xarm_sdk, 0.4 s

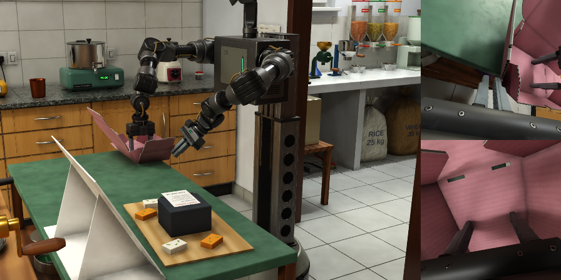R 570 -13 15, 0 0 -100, -100 1 0, 70. L 493 158 40, 63 -30 -71, 0 -92 39, 10. Base. Camera 1336 1937 618, -47 -84 -26, -87 49 0
right.set_servo_cartesian([570.1, -13.3, 14.8, -179.9, 0.1, -90.6])
right.set_gripper_position(543)
left.set_servo_cartesian([493.0, 158.3, 39.5, 151.0, -35.6, 18.1])
left.set_gripper_position(75)
base.move(0.0, 0.0, 0.0)

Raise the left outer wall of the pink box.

right.set_servo_cartesian([569.5, -14.0, 6.8, -180.1, 0.1, -90.4])
right.set_gripper_position(544)
left.set_servo_cartesian([500.6, 132.8, 45.7, 151.3, -35.5, 17.9])
left.set_gripper_position(77)
base.move(0.1, 0.0, 0.0)
